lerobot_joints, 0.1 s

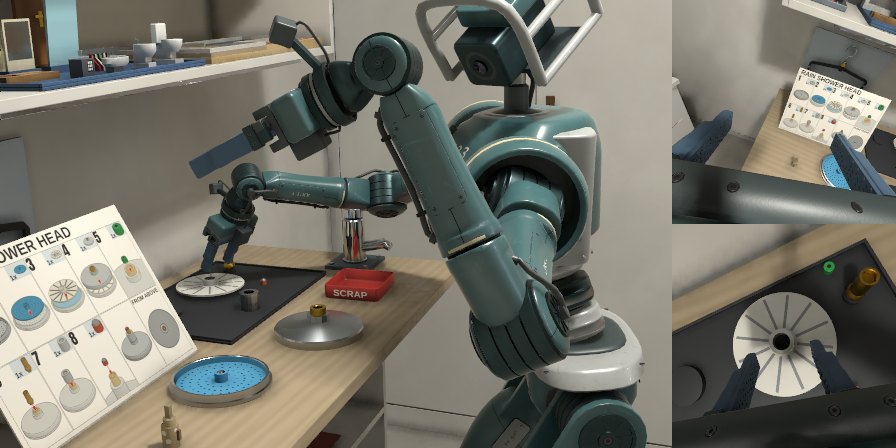R joints 53 44 -44 81 -142 85 53, 610 -382 72, 42 -24 -87, -52 -86 -1, 58. L joints 24 76 37 115 -92 89 13, 402 436 446, 88 -17 -44, -17 -98 3, 110. Torso joints 370. Base. Camera 201 1369 606, 8 -96 -25, -100 -7 -4
{"right_j1.pos": 53.2, "right_j2.pos": 43.6, "right_j3.pos": -43.8, "right_j4.pos": 81.2, "right_j5.pos": -142.1, "right_j6.pos": 85.1, "right_j7.pos": 53.2, "right_grip.pos": 53, "left_j1.pos": 23.9, "left_j2.pos": 75.6, "left_j3.pos": 37.1, "left_j4.pos": 114.7, "left_j5.pos": -92.2, "left_j6.pos": 89.0, "left_j7.pos": 12.6, "left_grip.pos": 100, "t1.pos": 370.2, "forward.pos": 0.0, "left.pos": 0.0, "turn_left.pos": 0.0}

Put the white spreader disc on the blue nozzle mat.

{"right_j1.pos": 53.1, "right_j2.pos": 43.4, "right_j3.pos": -44.0, "right_j4.pos": 80.6, "right_j5.pos": -142.3, "right_j6.pos": 84.5, "right_j7.pos": 53.1, "right_grip.pos": 53, "left_j1.pos": 24.0, "left_j2.pos": 75.6, "left_j3.pos": 37.1, "left_j4.pos": 114.7, "left_j5.pos": -92.2, "left_j6.pos": 89.0, "left_j7.pos": 12.6, "left_grip.pos": 100, "t1.pos": 370.1, "forward.pos": -0.1, "left.pos": -0.1, "turn_left.pos": 0.0}
